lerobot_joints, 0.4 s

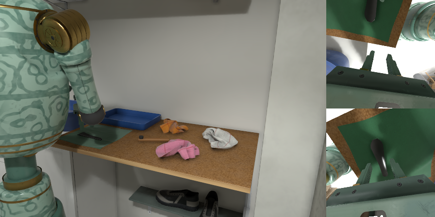R joints 24 -5 -47 91 140 139 90, 357 18 58, 1 1 -100, 100 -6 1, 52. L joints 30 36 -54 127 98 -138 29, 300 157 113, 0 -1 -100, -100 0 0, 35. Torso joints 459. Base. Camera -486 -799 440, 87 42 -25, 43 -90 1
{"right_j1.pos": 24.1, "right_j2.pos": -4.7, "right_j3.pos": -46.6, "right_j4.pos": 91.1, "right_j5.pos": 140.2, "right_j6.pos": 138.6, "right_j7.pos": 90.2, "right_grip.pos": 47, "left_j1.pos": 29.7, "left_j2.pos": 36.4, "left_j3.pos": -53.9, "left_j4.pos": 127.4, "left_j5.pos": 98.1, "left_j6.pos": -137.7, "left_j7.pos": 29.5, "left_grip.pos": 32, "t1.pos": 458.8, "forward.pos": 0.0, "left.pos": 0.0, "turn_left.pos": 0.0}

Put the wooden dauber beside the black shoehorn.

{"right_j1.pos": 24.6, "right_j2.pos": -2.5, "right_j3.pos": -45.3, "right_j4.pos": 93.5, "right_j5.pos": 139.5, "right_j6.pos": 142.0, "right_j7.pos": 95.3, "right_grip.pos": 47, "left_j1.pos": 29.5, "left_j2.pos": 36.4, "left_j3.pos": -53.8, "left_j4.pos": 127.3, "left_j5.pos": 97.9, "left_j6.pos": -137.6, "left_j7.pos": 29.3, "left_grip.pos": 32, "t1.pos": 459.6, "forward.pos": 0.2, "left.pos": 0.2, "turn_left.pos": 0.0}
